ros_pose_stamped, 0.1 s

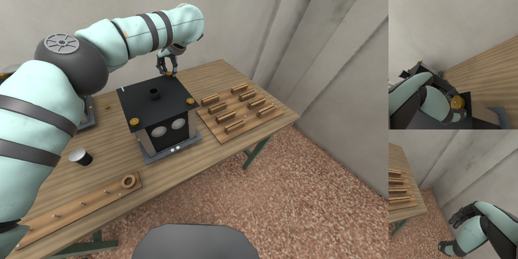R 443 -420 1121, 0 0 -100, 82 -57 0, 36, tips 12 15 104, 17 64 105, 4 64 105. L 676 115 997, 0 0 -100, -42 -91 0, 22, tips 12 -21 105, 18 -55 106, 3 -56 105. Base. Head 2 42. Camera 177 -1 1299, 60 3 -80, 3 -100 -1
right_pose: {position: {x: 0.4429, y: -0.4197, z: 1.1208}, orientation: {x: -0.887, y: -0.463, z: 0.000, w: 0.001}}
right_gripper: {position: 0.0358}
right_thumb: {thumb_x: 0.0125, thumb_y: 0.0153, thumb_z: 0.1043}
right_index: {index_x: 0.0174, index_y: 0.0637, index_z: 0.1054}
right_middle: {middle_x: 0.0037, middle_y: 0.0638, middle_z: 0.1053}
left_pose: {position: {x: 0.6756, y: 0.1152, z: 0.9974}, orientation: {x: -0.976, y: 0.218, z: -0.001, w: 0.002}}
left_gripper: {position: 0.0220}
left_thumb: {thumb_x: 0.0124, thumb_y: -0.0207, thumb_z: 0.1048}
left_index: {index_x: 0.0178, index_y: -0.0551, index_z: 0.1058}
left_middle: {middle_x: 0.0034, middle_y: -0.0555, middle_z: 0.1054}
base: {forward: 0.0000, left: 0.0000, turn_left: 0.000}
head: {pan: 0.033, tilt: 0.730}

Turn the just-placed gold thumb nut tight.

right_pose: {position: {x: 0.4424, y: -0.4176, z: 1.1219}, orientation: {x: -0.886, y: -0.463, z: 0.000, w: 0.001}}
right_gripper: {position: 0.0357}
right_thumb: {thumb_x: 0.0120, thumb_y: 0.0146, thumb_z: 0.1044}
right_index: {index_x: 0.0174, index_y: 0.0639, index_z: 0.1054}
right_middle: {middle_x: 0.0038, middle_y: 0.0638, middle_z: 0.1053}
left_pose: {position: {x: 0.6748, y: 0.1163, z: 0.9975}, orientation: {x: -0.977, y: 0.215, z: -0.001, w: 0.000}}
left_gripper: {position: 0.0204}
left_thumb: {thumb_x: 0.0125, thumb_y: -0.0190, thumb_z: 0.1044}
left_index: {index_x: 0.0178, index_y: -0.0540, index_z: 0.1057}
left_middle: {middle_x: 0.0034, middle_y: -0.0500, middle_z: 0.1055}
base: {forward: -0.0001, left: -0.0002, turn_left: 0.000}
head: {pan: 0.035, tilt: 0.729}
